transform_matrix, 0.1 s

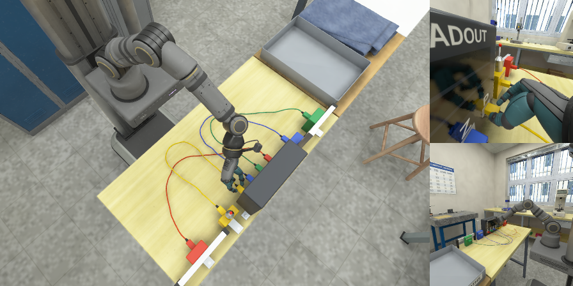R 635 -9 876, 62 0 -78, -1 -100 -1, 10, tips 13 23 104, 13 53 105, 5 38 52. Base. Camera 683 -201 1695, -24 29 -93, 73 68 2
matrix: 0.783 -0.010 0.622 0.635 -0.013 -1.000 -0.001 -0.009 0.622 -0.007 -0.783 0.876; gripper: 0.010; thumb: 0.013 0.023 0.104; index: 0.013 0.053 0.105; middle: 0.005 0.038 0.052
base: 0.000 0.000 0.000

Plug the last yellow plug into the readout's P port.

matrix: 0.783 -0.010 0.622 0.597 -0.013 -1.000 0.000 -0.009 0.622 -0.008 -0.783 0.912; gripper: 0.022; thumb: 0.012 0.013 0.104; index: 0.012 0.063 0.105; middle: 0.005 0.037 0.056
